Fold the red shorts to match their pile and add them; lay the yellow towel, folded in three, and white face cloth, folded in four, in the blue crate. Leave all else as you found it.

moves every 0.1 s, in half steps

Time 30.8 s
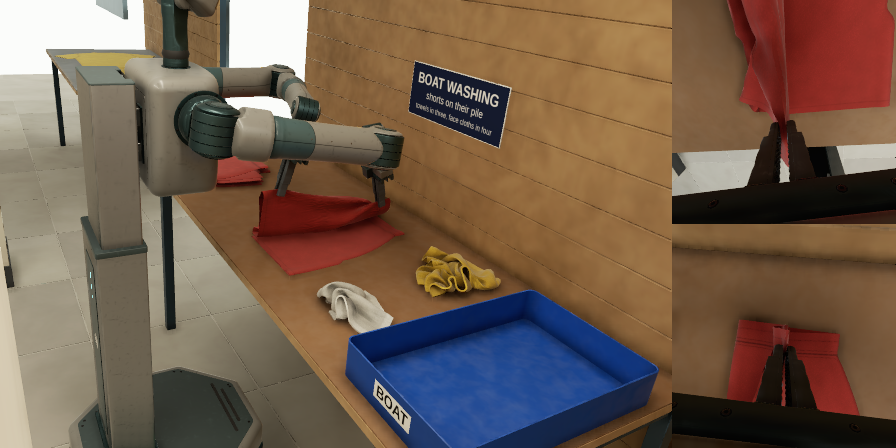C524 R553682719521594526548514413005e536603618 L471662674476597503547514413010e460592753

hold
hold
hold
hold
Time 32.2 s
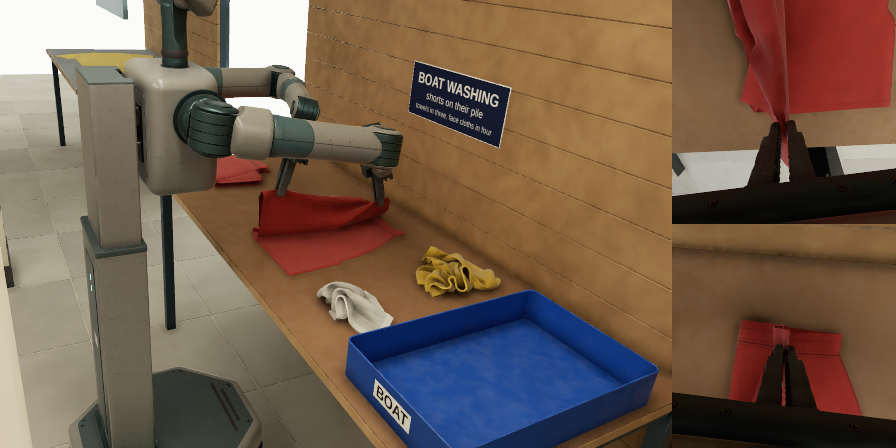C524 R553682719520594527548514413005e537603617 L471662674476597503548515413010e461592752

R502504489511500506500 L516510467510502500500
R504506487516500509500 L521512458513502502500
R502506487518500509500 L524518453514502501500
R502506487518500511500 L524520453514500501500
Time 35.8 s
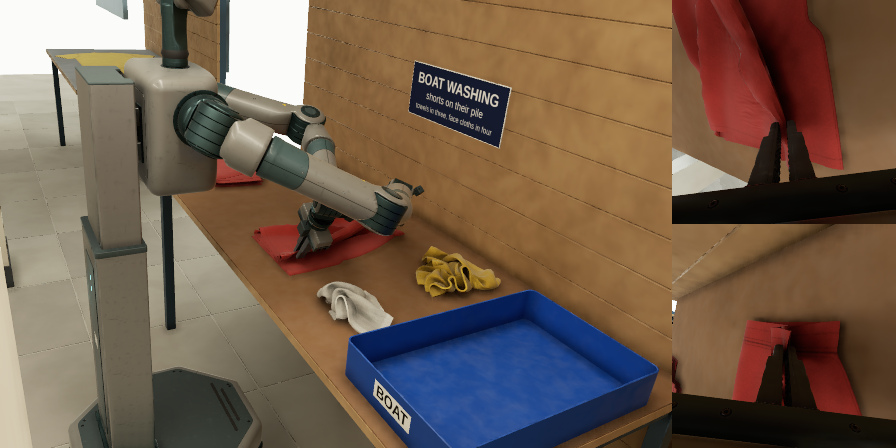C524 R556694711495567574534571438005e537631581 L489695642472582550540558429009e487610685

hold
R498498500500500500500
hold
R498494498500500500512 L498496498500500500511
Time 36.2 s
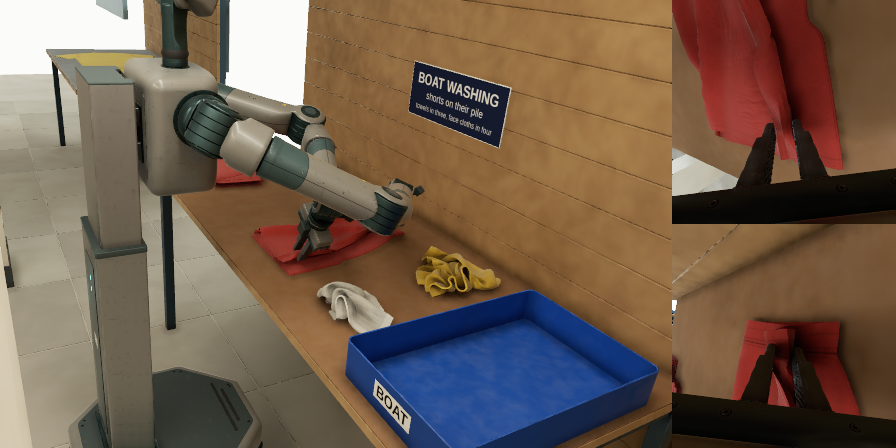C524 R556695711495567574534571438035e537631582 L489695642472582550540558429035e487610685

R499490496 L499494494
R502486489 L502490489498502498500
R507484482498500498500 L507488482
R510484476495500497503 L510486478495500497503
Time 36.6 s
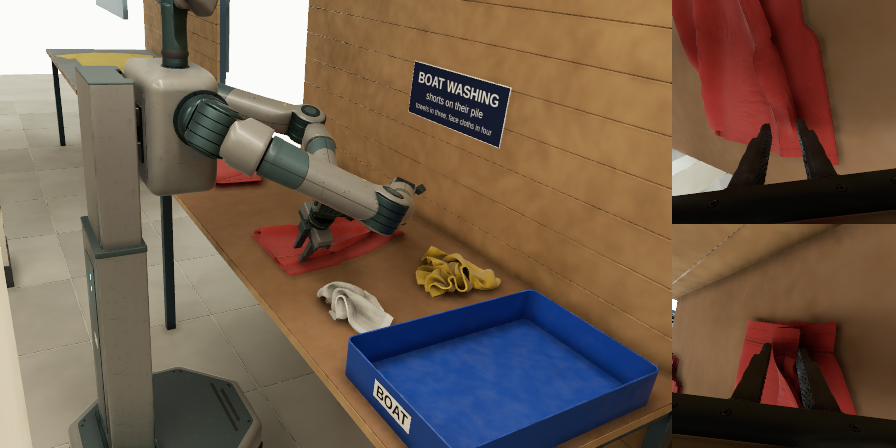C524 R557693709495568573534570438039e538630580 L490693640473582550539557428039e487609684

R513486471493500497500 L511488474
R513488471493500497500 L512488476495500497500
R512488476493500495500 L509488480495500497500
R510486478493500495503 L507486484493500497504
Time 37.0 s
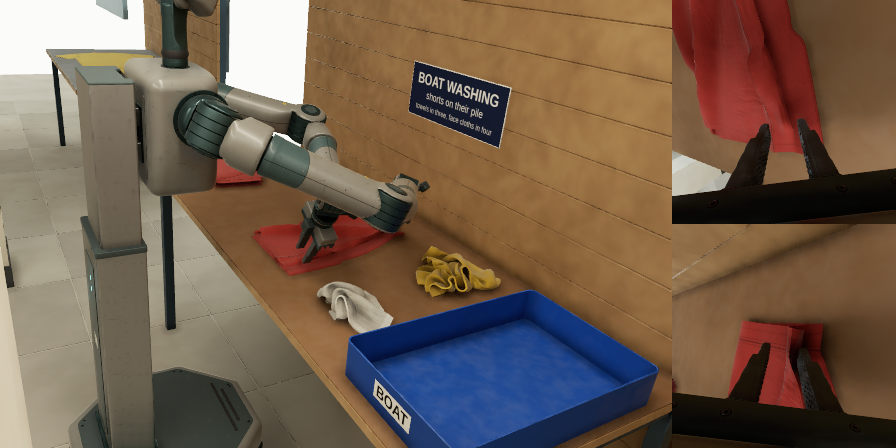C524 R560691704496571571536567435042e539627577 L492691636474584547541554426043e487608681

R509482480491500494500 L506484487491500497500
R507480482489500494500 L504480489491500497500
R505478483489498494500 L504480491491498497500
R505478483489500494503 L504478491491498497503
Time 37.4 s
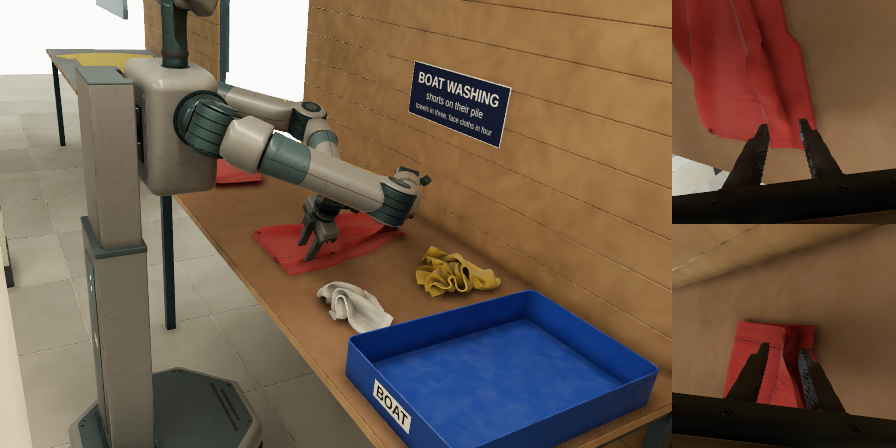C524 R562687701499575566539561431045e541623576 L494688633475587543542549424046e487606683

R505476483489500494500 L505476493489498498500
R503474483491500494500 L503474493489498498500
R503472485491500496500 L503474493491498497500
R500470488489500496503 L501474494491500497500
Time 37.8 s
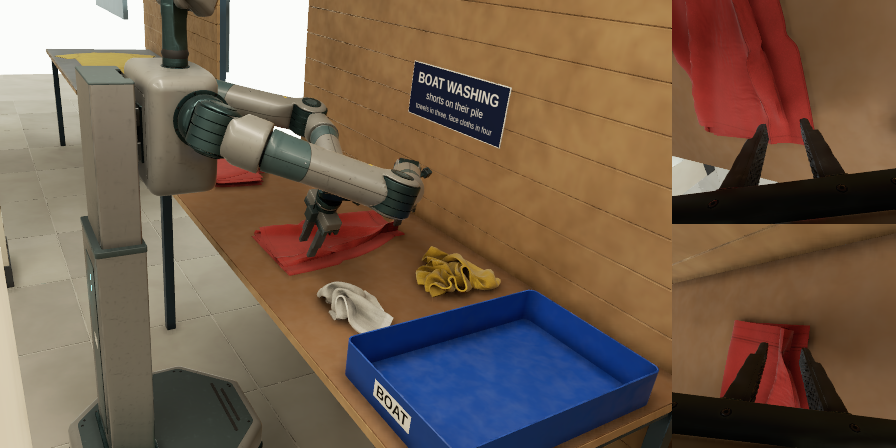C524 R563683698501579561540556427048e542618575 L495684632476590537543544421045e488604686

R500468488489500494500 L501470496491500497500
R498468490489500494500 L502470500491500497504
R497470492491500494500 L500470500491498497500
R497474494491500496500 L500474498493498497500
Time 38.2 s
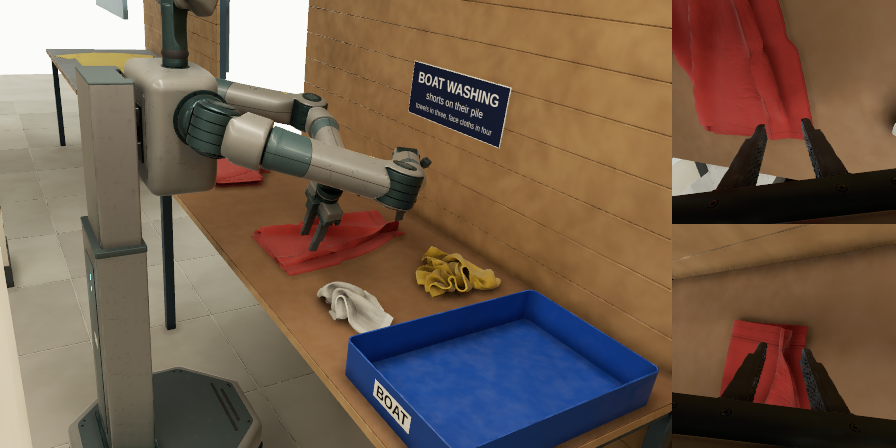C524 R563678696505583556542549424048e544613575 L495679632477592532544539419049e488601690

R497478496 L498480500494498499500
R496484499496500499503 L498486500496500499500
hold
R496496501
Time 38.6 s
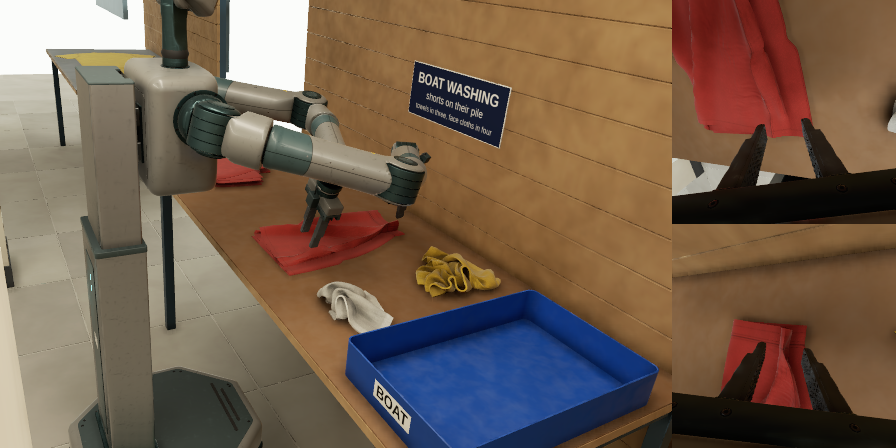C524 R563676696505584554542547423051e544610576 L496677631478593530544537418049e488600692

hold
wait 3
R497498507496498499500 L493498507498500498500
R498498511491498496500 L486498513495500495496
R497498519485498495500 L482500522490500492500
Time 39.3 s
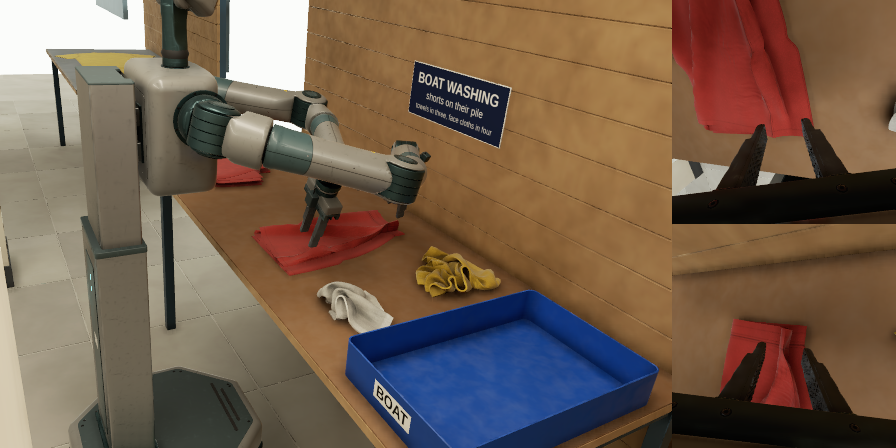C524 R563676696505585552543545422051e544609578 L495677632479593529545536418048e487600694

R498500525479500494500 L477504529486500488495
R497502527476500492500 L475506529483500487500
R498504525474498492500 L474508527484500489500
R498504523474498492500 L476510525486500488500
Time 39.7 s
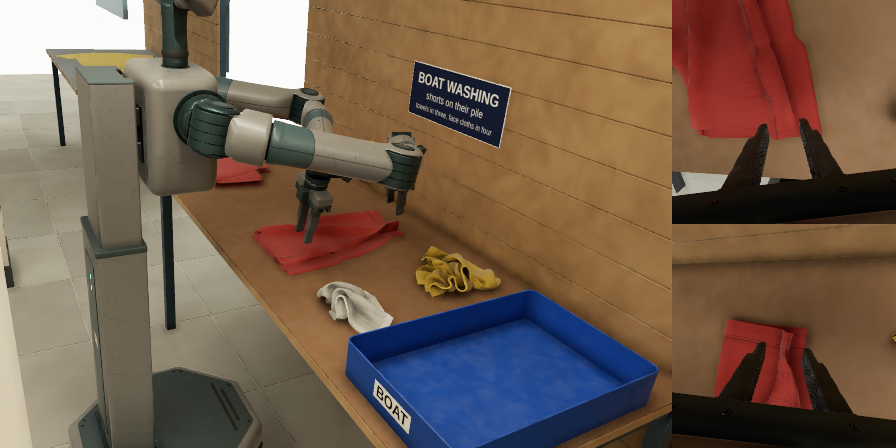C524 R563677701509591540546532417051e544605590 L491678637486597520547524415043e485601706

R500506520476498492500 L476514523486500488495e480510560
R498508521476498492500 L476516523486500488500e478510561
R497512519476498492500 L476518523486500488500
R498520521474500492500 L474526523484500489500
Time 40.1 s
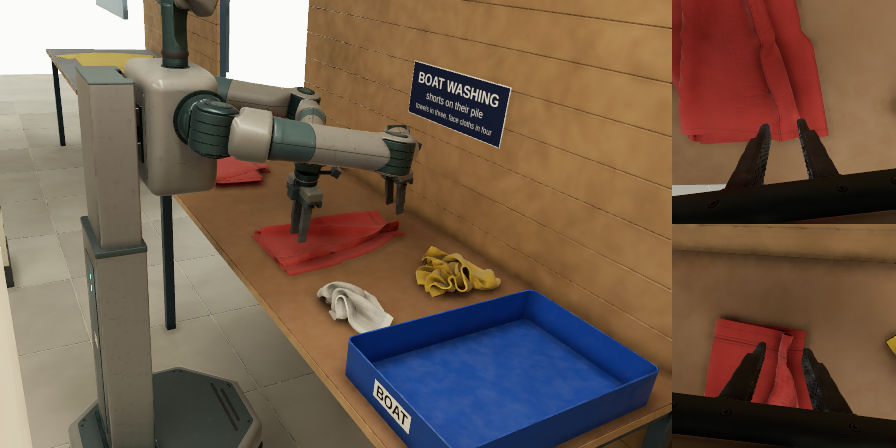C524 R564678704512596526548517414051e542602604 L487681641493599511548513413038e481602717

R497534519475500494500 L474538523484500491496
R499548516477500494500 L477548518484500493500
R500558512479500496500 L482552513486500492500
R501558508485500497500 L489548506
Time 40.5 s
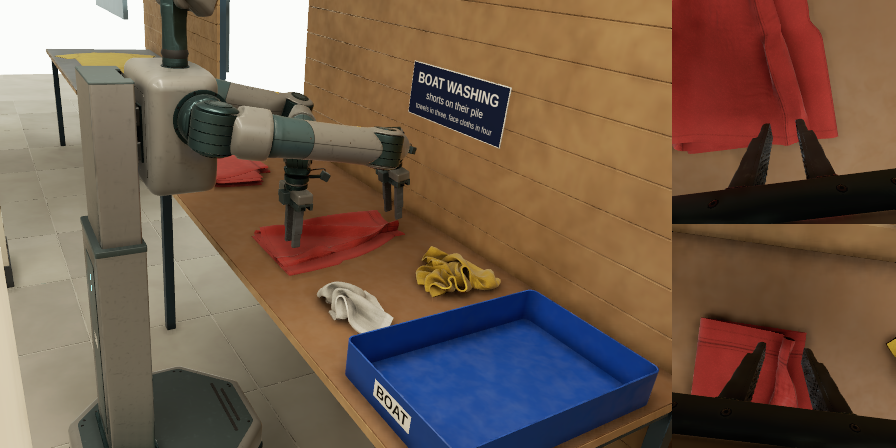C524 R564687708515598511548503412051e536604618 L484689645499600502549502413034e476610727

R503554504 L494542501
R502544502 L498532498
R502534500 L498526498
R502518500
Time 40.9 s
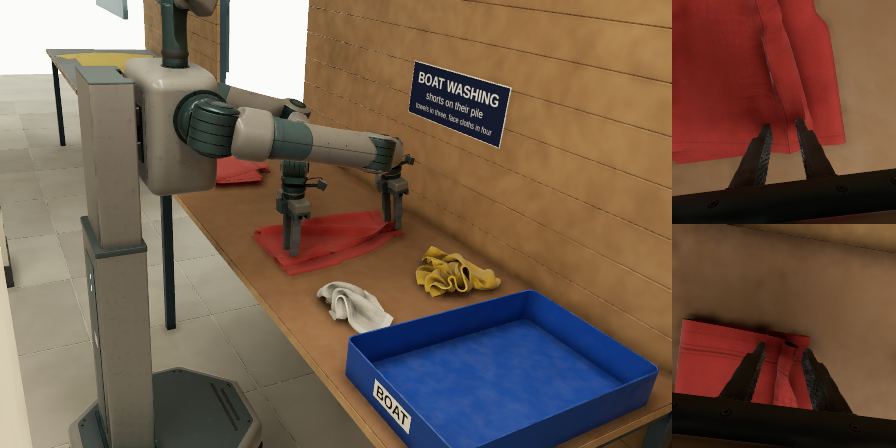C524 R565695709515599508548500412051e533609623 L483696645500600500549500413034e474615728

hold
hold
hold
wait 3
R497498496
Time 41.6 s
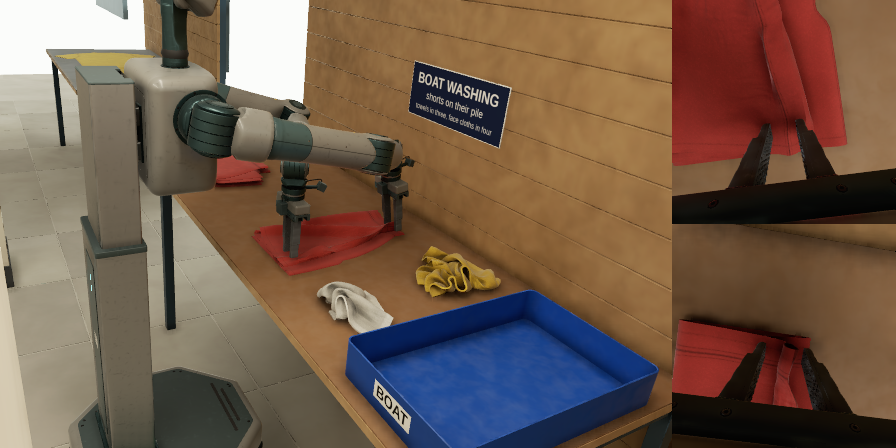C524 R565697709515598508548500412051e533609623 L483697645500600500549500413034e474615728

L500500498
hold
R500496498
hold
L498498500
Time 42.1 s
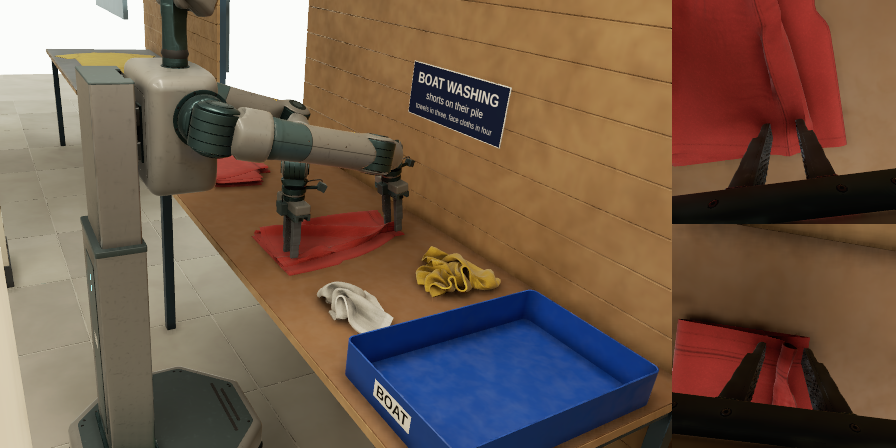C524 R565697708515598508548500412051e533609623 L483697645500600500549500413034e474615728

hold
R498498498500500500487
R498500498 L498500500
R497500496500500500481 L498502500
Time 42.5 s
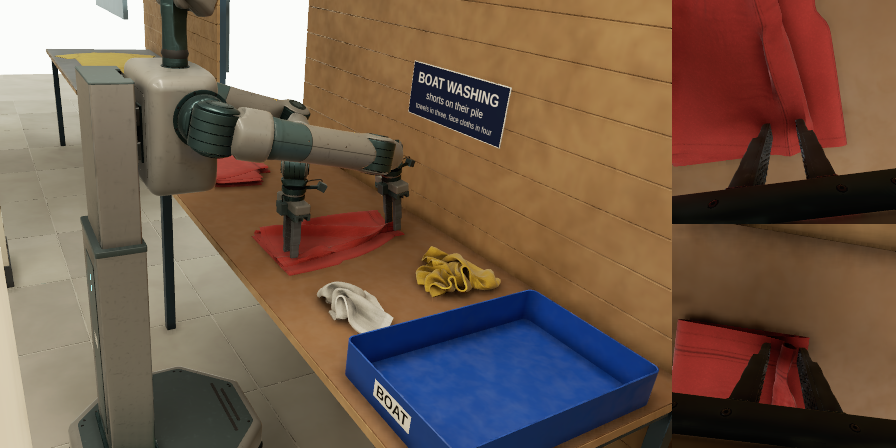C524 R565697708515598508548500412025e533609623 L483697645500600500549500413034e474615728

R499500496 L498504498
R499500496500500500488 L498504498
R499500496
R499500496500500500494 L498502500
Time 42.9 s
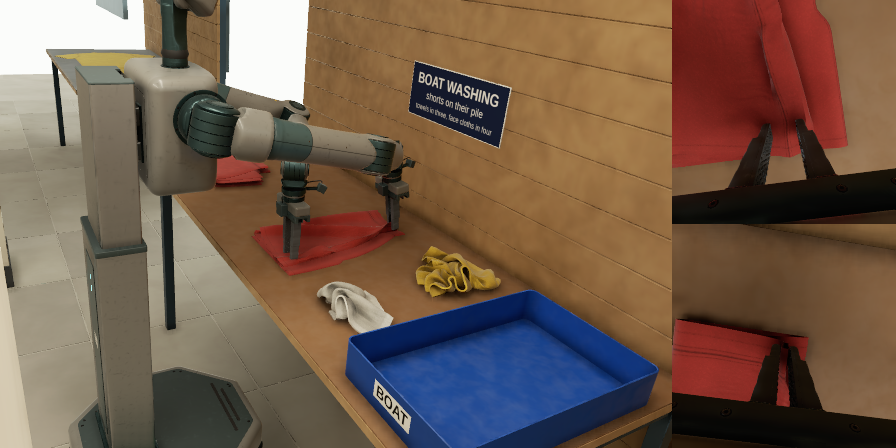C524 R565697708515598508548500412003e533609622 L483698645500600500549500413034e474616728

R500500498500500500494 L498504500
R500500498
L498504498
hold
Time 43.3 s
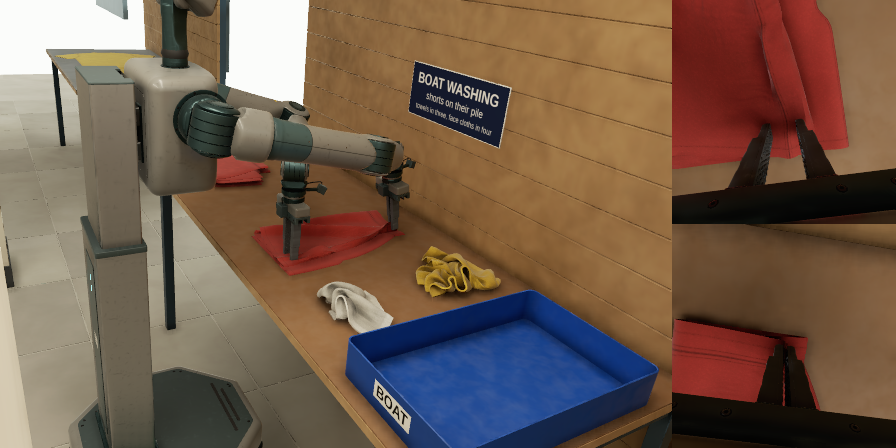C524 R565697708515599508548500412004e533610622 L483699645500600500549500413034e474617728

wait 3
L498500500
hold
L500502500
L500502500
L498504500
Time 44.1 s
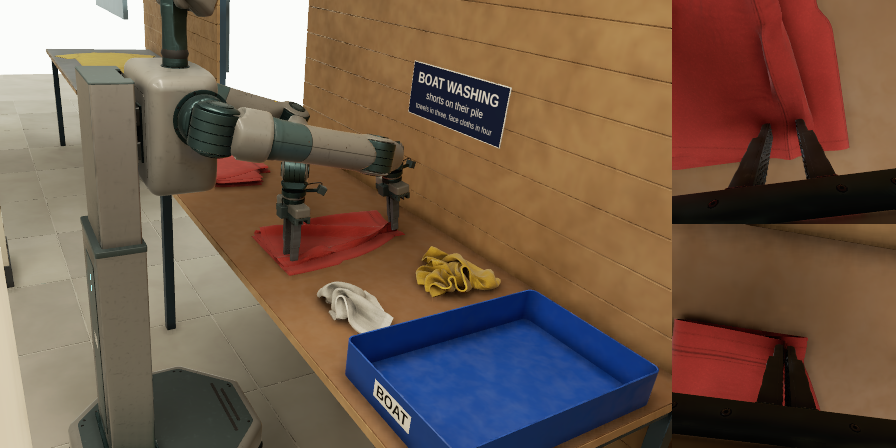C524 R565697708515599508548500412004e533610622 L483699645500600500549500413034e473617728

hold
R498498498 L498504500
L498502498500500500493
L498502498
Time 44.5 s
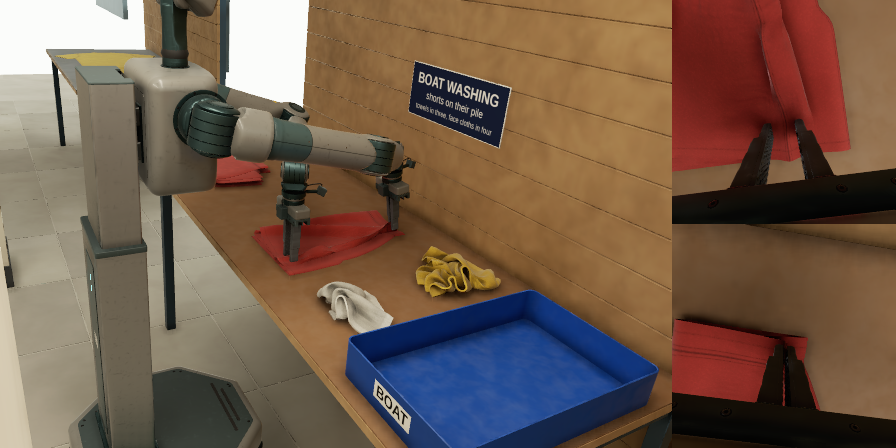C524 R565697708515599508548500412004e533610622 L483700645500600500549500413027e473618728

L498502498
L498504500
L498502500500500500494
hold
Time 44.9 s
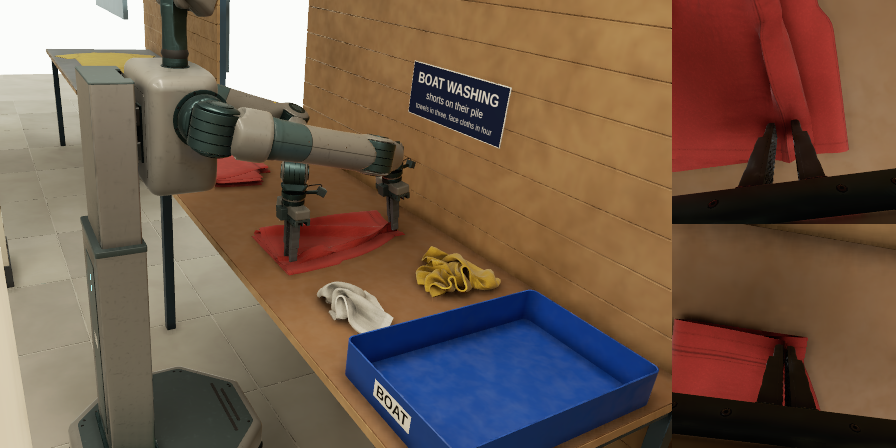C524 R565698708515599508548500412004e533610622 L483701645500600500549500413021e473618727

L498500500500500500494
L498502500
L498502500500500500494
hold
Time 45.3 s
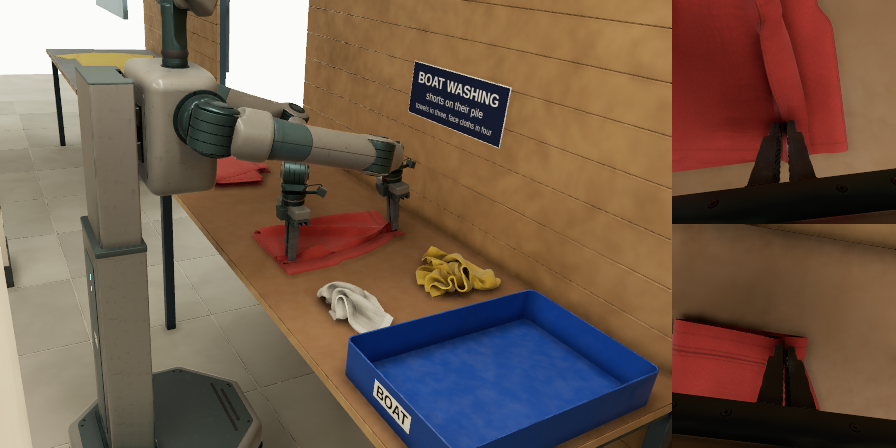C524 R565698707515599508548500412004e533610622 L483701645500600500549500413010e473618728

L498502500500500500497
hold
L498502500500500500495
hold
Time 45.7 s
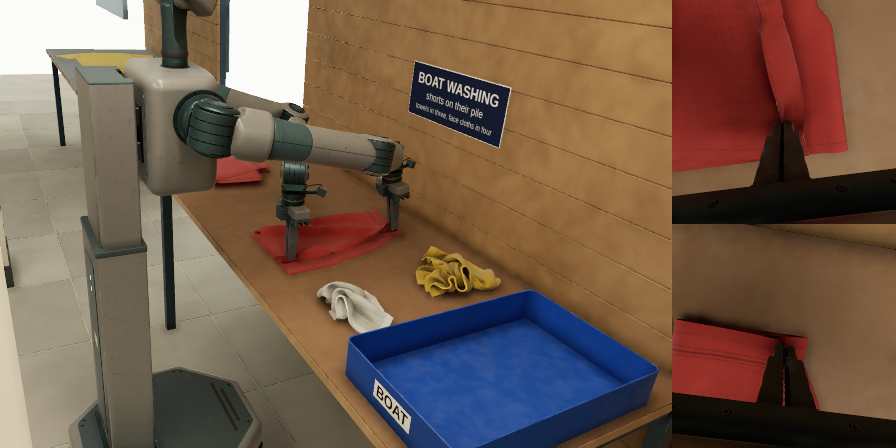C524 R565698707515599508548500412004e533610622 L483701645500600500549500413002e473618728

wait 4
L498500500
hold
hold
hold
R498494498504500499500 L500490498502500500500
R498490498506500501500 L501480496504500501500
R498486498509500504500 L503466491507500503500
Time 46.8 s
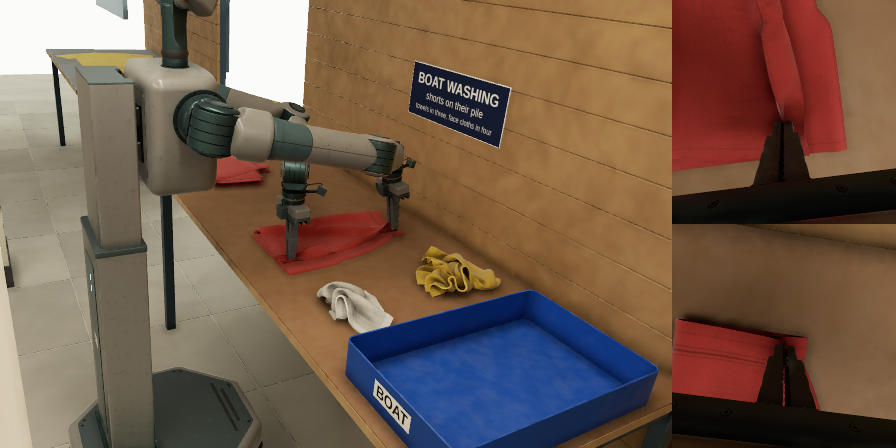C524 R565697707515598510548501412004e534610621 L483699645500600501549501413002e474617727

R496484499511500506500 L504460487507500505500
R496486499514500508500 L505462485509502504500
R498488498516500507500 L505470485509502504500
R498490498516500509500 L507478482509500504500
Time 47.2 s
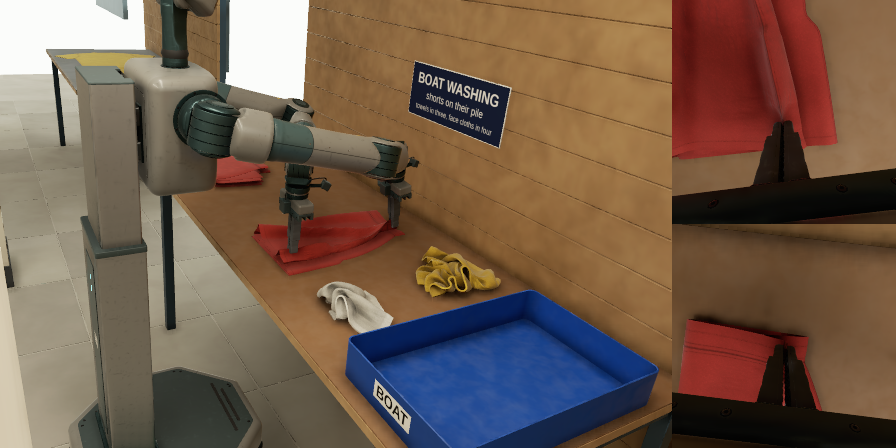C524 R565695707511598518548510413004e536610615 L484693643497600506548507412002e478612722

R499490496516500509500 L507482481509500504500
R497490496516500509500 L509484480509500504500
R499492496516500507500 L509486480509500503500
R499494496514500508500 L508488478507500503500
